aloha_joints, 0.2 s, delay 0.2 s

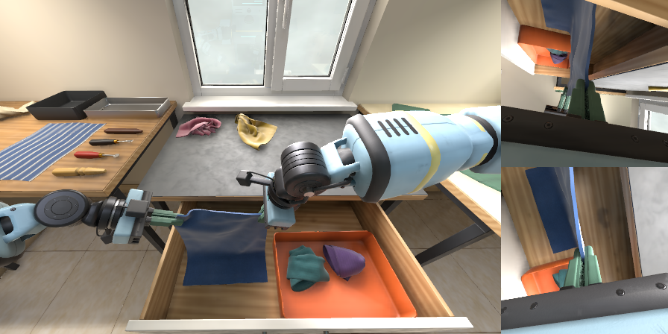R joints 141 27 -111 117 -93 56 0, 469 -32 221, 15 27 -95, 99 -1 15, 3. L joints 108 73 -91 120 125 -32 -67, 465 187 216, 19 -83 -53, 98 16 10, 3. Torso joints 258. Base. Head 0 43. Camera 241 0 611, 73 0 -68, 0 -100 0
[1.887, 1.282, -1.590, 2.101, 2.184, -0.562, -1.174, 0.02, 2.465, 0.470, -1.934, 2.037, -1.617, 0.978, -0.006, 0.03, 0.258, 0.000, 0.000, 0.000, -0.001, 0.750]

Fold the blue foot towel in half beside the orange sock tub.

[1.881, 1.241, -1.617, 2.063, 2.094, -0.516, -1.128, 0.00, 2.434, 0.445, -1.966, 1.973, -1.638, 0.955, -0.041, 0.01, 0.259, 0.000, 0.000, 0.000, 0.000, 0.751]
